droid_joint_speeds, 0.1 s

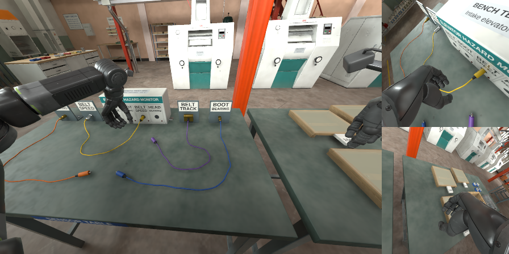R joints 144 58 -105 115 83 -98 84, 469 -292 199, 1 2 -100, 84 -54 0, 26, tips 15 26 124, 21 67 125, 4 67 125, -12 68 122, -28 70 109. L joints 128 56 -111 83 85 -101 115, 543 423 101, 7 -27 -96, 3 -96 28, 26, tips 15 -27 124, 21 -68 125, 4 -67 125, -12 -68 122, -28 -70 109. Torso joints 184. Base. Head 14 29. Camera 163 22 420, 76 21 -61, 24 -97 -4

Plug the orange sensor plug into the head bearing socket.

[0.00, 0.00, 0.00, 0.00, 0.00, 0.00, 0.00, 0.73, 0.000, 0.000, 0.000, 0.000, 0.000, 0.000, 0.000, 0.000, 0.000, 0.000, 0.000, 0.000, 0.000, 0.000, 0.000, 0.17, 0.57, 0.00, 0.78, -0.37, -0.01, -0.46, 0.73, 0.000, 0.000, 0.000, 0.000, 0.000, 0.000, 0.000, 0.000, 0.000, 0.000, 0.000, 0.000, 0.000, 0.000, 0.000, 0.000, 0.000, 0.000, 0.00, 0.00, 0.00]
